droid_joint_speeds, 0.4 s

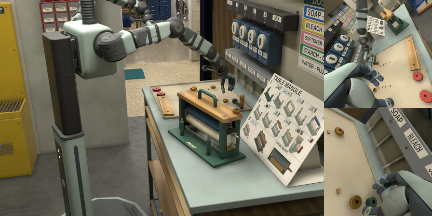R joints 104 -2 -9 59 -14 -7 -1, 686 -191 934, 0 0 -100, 98 18 0, 36, tips 13 15 104, 20 64 105, 5 64 105, -8 34 55. L joints 151 34 8 100 -8 -47 -80, 490 219 1145, 0 -4 -100, -27 96 -3, 36, tips 13 -15 104, 20 -64 106, 5 -64 105, -8 -34 55. Torso joints 816. Base. Camera -516 -1668 1605, 45 81 -38, 87 -49 -3

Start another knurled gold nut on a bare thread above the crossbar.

[-0.34, 0.01, 0.03, -0.29, 0.06, 0.05, 0.00, 0.55, 0.000, 0.000, 0.000, 0.000, 0.000, 0.000, 0.000, 0.000, 0.000, 0.000, 0.000, 0.000, 0.00, 0.00, 0.00, 0.00, 0.00, 0.00, 0.00, 0.55, 0.000, 0.000, 0.000, 0.000, 0.000, 0.000, 0.000, 0.000, 0.000, 0.000, 0.000, 0.000, 0.000, 0.000, 0.000, 0.000]
